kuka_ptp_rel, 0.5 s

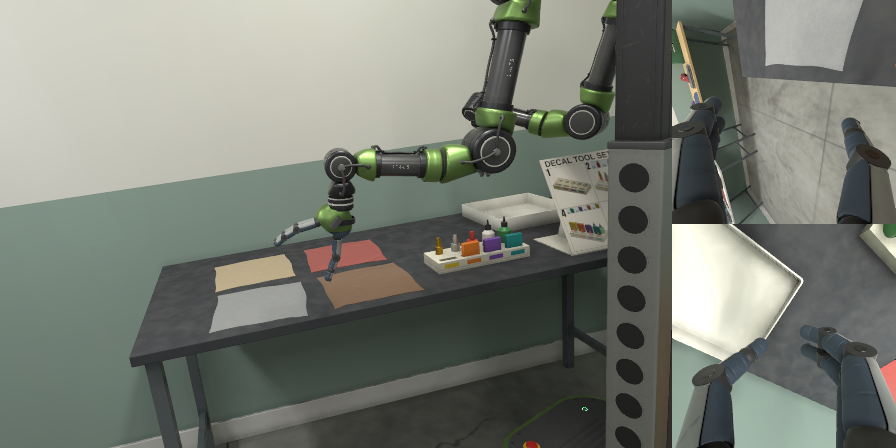R joints -16 10 97 -40 -102 -103, 528 -160 1013, 0 1 -100, -32 95 1, 35, tips 0 -27 146, 12 25 147, -12 26 147. L joints 62 7 91 0 -93 0, 337 696 971, 34 62 -70, -33 -62 -71, 126, tips 0 75 145, 12 -74 147, -12 -74 147. Torso joints 794. Base. Camera -679 1208 1331, 83 -50 -25, -54 -84 -12

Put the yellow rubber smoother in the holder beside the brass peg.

R: PTP_REL {A1 12.97, A2 -2.07, A3 1.28, A4 -0.19, A5 -1.03, A6 2.06}
R: GRIP(34.7)
L: PTP_REL {A1 -0.05, A2 0.08, A3 -0.15, A4 -0.02, A5 0.04, A6 0.04}
